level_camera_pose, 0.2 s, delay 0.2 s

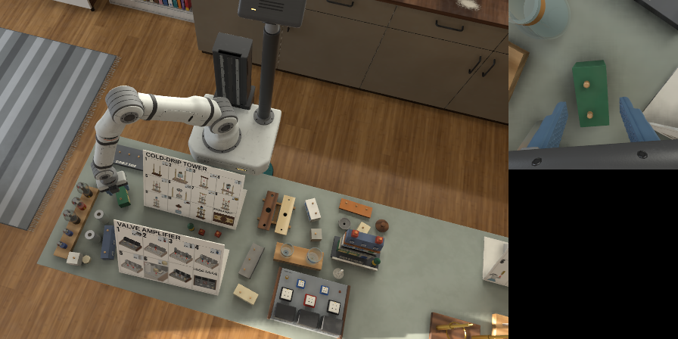R -534 1630 609, 0 100 0, 94 0 34, 61. Base. Camera 2474, 2 92 40, 100 -3 0
R366907402500600500594500534061 B500500500

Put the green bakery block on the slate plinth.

R366919402499600500594501535058
